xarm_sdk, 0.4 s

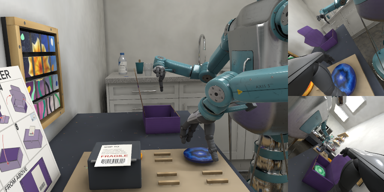R 409 -319 150, 4 56 -83, 9 82 56, 96, tips 16 -36 107, 21 129 107, 4 130 108. L 326 222 42, 1 -3 -100, -41 91 -4, 96, tips 15 22 118, 22 -115 120, 4 -113 122. Base. Camera 468 878 322, 2 -98 -18, -100 -2 -2
right.set_servo_cartesian([408.8, -319.4, 150.1, 145.6, -0.7, 174.5])
right.set_gripper_position(850)
right.move_thumb(15.7, -36.2, 106.7)
right.move_index(21.3, 129.4, 107.0)
right.move_middle(4.0, 130.2, 108.2)
left.set_servo_cartesian([326.2, 222.2, 42.1, -177.9, -0.1, -156.1])
left.set_gripper_position(850)
left.move_thumb(14.9, 21.9, 118.3)
left.move_index(21.5, -114.9, 119.6)
left.move_middle(3.9, -113.5, 121.8)
base.move(0.0, 0.0, 0.0)

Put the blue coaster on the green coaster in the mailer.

right.set_servo_cartesian([408.8, -319.5, 150.1, 145.6, -0.7, 174.5])
right.move_thumb(15.6, -36.4, 106.5)
right.move_index(21.4, 129.4, 107.0)
right.move_middle(4.1, 129.9, 107.7)
left.set_servo_cartesian([325.6, 222.8, 22.4, -178.0, 0.0, -156.0])
left.set_gripper_position(841)
left.move_thumb(15.0, 12.3, 123.2)
left.move_index(21.5, -96.2, 125.2)
left.move_middle(3.9, -94.2, 125.5)
base.move(-0.1, -0.2, 0.0)
